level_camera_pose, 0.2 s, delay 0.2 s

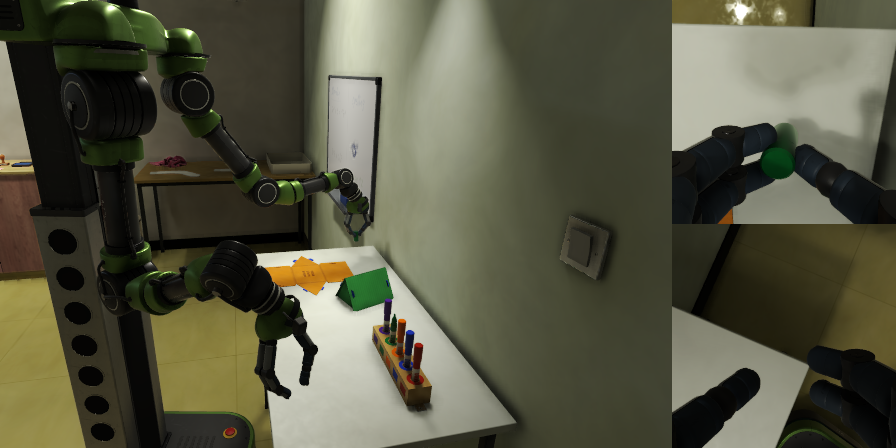R -63 516 598, 22 93 -28, -75 -2 -66, 29, tips 0 -23 146, 12 22 146, -12 23 147. L 98 601 1572, 0 100 0, 99 0 16, 7, tips 0 13 144, 12 -13 146, -12 -11 146. Base. Camera 1458, 1 34 94, 100 -3 0
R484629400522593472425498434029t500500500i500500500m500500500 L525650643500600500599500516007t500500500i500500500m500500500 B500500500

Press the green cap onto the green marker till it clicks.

R484629399522593472425498434028m500501500 L527627614499600501600501500000t500477488i500524488m500521489
